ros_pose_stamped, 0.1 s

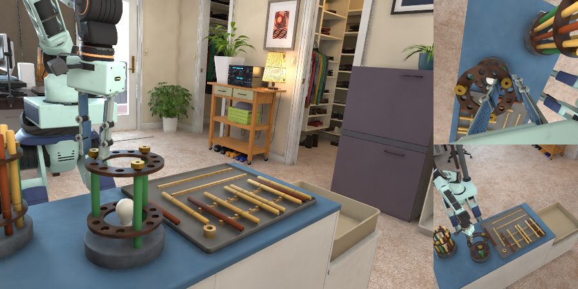R 591 -116 940, -8 -2 -100, -85 -52 8, 33. Base. Camera 1232 -363 1131, -71 66 -25, 67 74 7
pose: {position: {x: 0.5915, y: -0.1164, z: 0.9398}, orientation: {x: 0.870, y: -0.491, z: -0.033, w: 0.029}}
gripper: {position: 0.0333}
base: {forward: 0.0000, left: 0.0000, turn_left: 0.000}

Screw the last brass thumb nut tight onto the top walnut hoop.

pose: {position: {x: 0.5915, y: -0.1164, z: 0.9398}, orientation: {x: 0.957, y: -0.286, z: -0.039, w: 0.022}}
gripper: {position: 0.0004}
base: {forward: -0.0001, left: 0.0000, turn_left: 0.000}
